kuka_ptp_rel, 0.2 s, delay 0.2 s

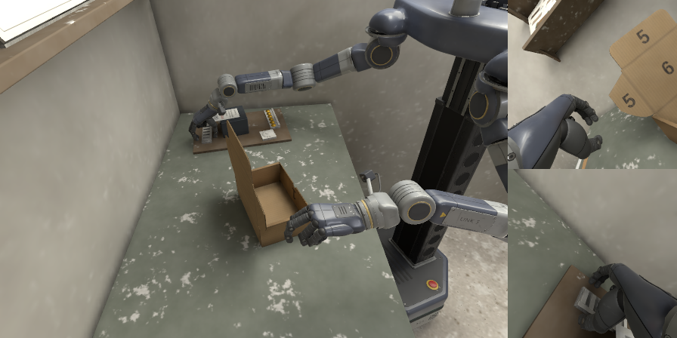R joints 42 67 -57 44 40 -57 10, 685 -454 889, -1 -9 -100, 97 -26 2, 58, tips 15 10 125, 24 83 125, 7 83 125, -10 40 66, -21 39 59. L joints 69 53 -76 102 41 -33 13, 613 250 1026, 62 -16 -77, -75 19 -64, 25, tips 15 -27 124, 23 -67 125, 7 -67 125, -10 -40 66, -21 -39 59. Torso joints 573. Base. Camera 800 626 1575, -21 -74 -64, -94 34 -9

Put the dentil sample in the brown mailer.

R: PTP_REL {A1 -0.22, A2 -0.05, A3 0.02, A4 -0.38, A5 -0.01, A6 0.25, A7 -0.04}
R: GRIP(57.7)
L: PTP_REL {A1 -0.15, A2 0.03, A3 0.04, A4 -0.13, A5 -0.05, A6 0.00, A7 0.04}
L: GRIP(25.2)
